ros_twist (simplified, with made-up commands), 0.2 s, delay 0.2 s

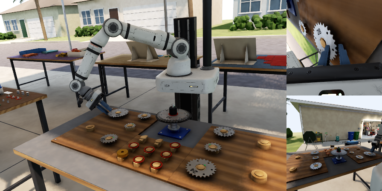R 407 -316 28, -9 74 -67, 9 -66 -74, 20. Base. Camera 1446 383 514, -86 -40 -32, -39 92 -9

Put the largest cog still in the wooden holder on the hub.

twist: {linear: {x: -0.004, y: 0.004, z: 0.001}, angular: {x: 0.00, y: 0.00, z: 0.00}}
gripper: {position: 0.020}
cmd_vel: {linear: {x: 0.000, y: 0.000}, angular: {z: 0.00}}
